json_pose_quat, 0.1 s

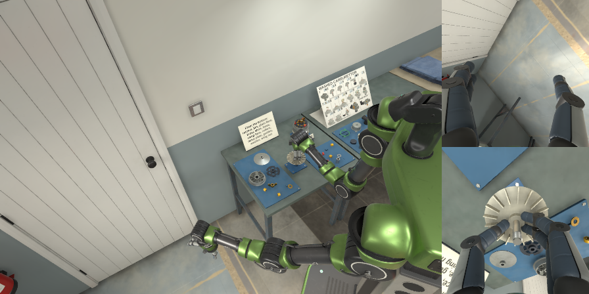R 444 -502 918, -1 0 -100, -38 92 1, 18, tips 0 -18 145, 12 17 146, -12 17 146. L 727 221 879, 48 0 -88, -88 0 -48, 126, tips 0 75 145, 12 -74 147, -12 -74 147. Base. Camera 211 614 2184, 40 -58 -71, -89 -43 -15
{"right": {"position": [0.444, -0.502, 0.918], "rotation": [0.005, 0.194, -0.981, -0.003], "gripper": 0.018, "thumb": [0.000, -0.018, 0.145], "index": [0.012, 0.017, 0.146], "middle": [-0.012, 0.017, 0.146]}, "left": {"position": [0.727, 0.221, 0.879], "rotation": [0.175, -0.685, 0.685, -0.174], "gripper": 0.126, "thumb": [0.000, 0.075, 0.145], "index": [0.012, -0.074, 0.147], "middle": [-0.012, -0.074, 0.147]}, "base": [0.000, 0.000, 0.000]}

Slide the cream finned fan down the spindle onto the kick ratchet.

{"right": {"position": [0.444, -0.502, 0.889], "rotation": [0.002, 0.194, -0.981, -0.001], "gripper": 0.004, "thumb": [0.000, -0.009, 0.142], "index": [0.012, 0.009, 0.144], "middle": [-0.012, 0.008, 0.144]}, "left": {"position": [0.727, 0.221, 0.878]}}
